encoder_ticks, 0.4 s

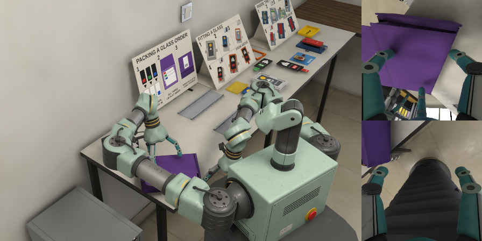R joints 92 15 -91 141 -127 104 48, 275 -22 49, 4 8 -100, -70 -71 -9, 142, tips 0 -82 146, 71 41 147, -71 41 147. L joints 96 26 -95 82 -108 118 25, 498 127 86, -29 -6 -95, 94 15 -30, 124, tips 0 70 146, 61 -35 146, -61 -35 147. Torso joints 257. Base. Camera -509 704 1134, 67 -44 -60, -55 -83 0
3096,2219,1012,3658,605,3233,2596,142,0,-82,146,71,41,147,-71,41,147,3143,2349,973,2981,818,3387,2336,124,0,70,146,61,-35,146,-61,-35,147,257,0,0,2048

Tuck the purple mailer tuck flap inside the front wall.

3081,2201,991,3611,582,3212,2568,142,0,-82,146,71,41,147,-71,41,146,3143,2350,974,2982,818,3386,2337,125,0,70,146,61,-35,146,-61,-35,146,257,0,0,2048
